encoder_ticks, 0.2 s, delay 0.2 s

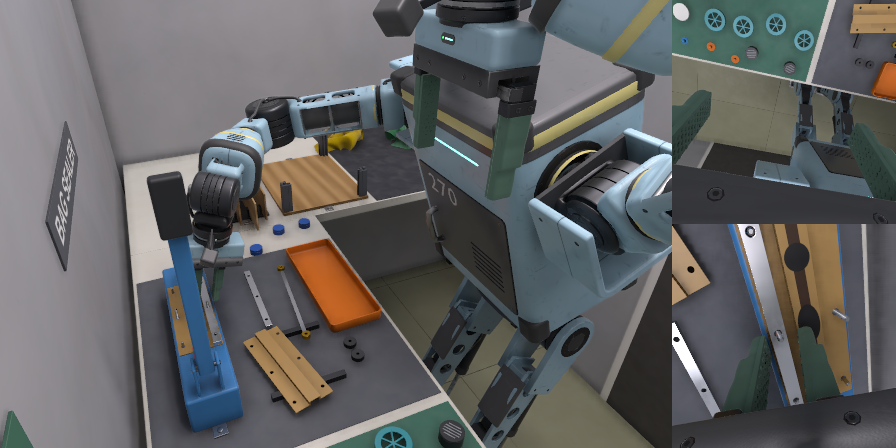R joints 100 28 -88 90 71 -82 -27, 562 -120 939, 22 0 -97, 97 1 22, 23. L joints 170 52 -105 101 134 -115 54, 334 289 1344, 0 0 -100, 0 -100 0, 110. Torso joints 466. Base. Camera 592 634 1529, -31 -79 -53, -93 37 -1
3185,2362,1046,3072,2851,1119,1738,23,3980,2635,854,3192,3577,735,2665,110,466,0,0,2048

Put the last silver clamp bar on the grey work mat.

3157,2358,1035,3062,2826,1143,1740,23,3980,2635,854,3192,3577,735,2665,110,466,0,0,2048
